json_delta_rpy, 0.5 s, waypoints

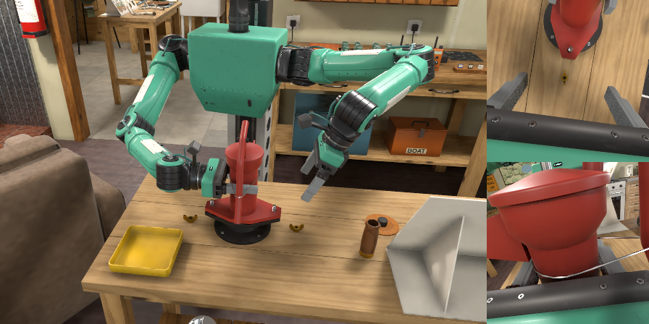R 665 238 145, -19 98 -1, 98 19 0, 68. L 642 362 152, 8 -41 -91, -98 -18 0, 110. Base. Camera 1452 444 677, -83 -25 -51, -29 96 1

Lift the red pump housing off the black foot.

{"right": {"position": {"x": -13.5, "y": -23.8, "z": 62.8}, "rotation": {"roll": 0.3, "pitch": -0.3, "yaw": 0.1}, "grip": 0.52}, "left": {"position": {"x": -0.8, "y": 0.2, "z": 0.4}}, "base": {"forward": 0.1, "left": 0.2, "turn_left": 0.0}}
